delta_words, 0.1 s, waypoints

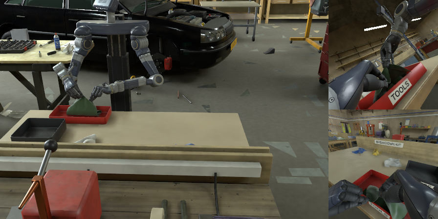R -541 793 1918, 60 80 -2, 15 -14 -98, 0, tips 14 41 125, 19 54 126, 4 51 125, -13 47 122, -28 49 110. L -488 839 1948, -55 59 -59, 35 81 47, 0, tips 14 -40 126, 17 -52 126, 6 -45 63, -10 -43 56, -22 -42 51. Base. Camera 1744, 0 43 90, 100 1 0

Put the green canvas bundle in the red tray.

R right 0 tipaway 0t503526489i501482493m501494497r500501500l500500500 L right 15 up 15 near 1 tipaway 7 tipright 1t503478493i503519492m500500500r500499500l501500500 B500499500
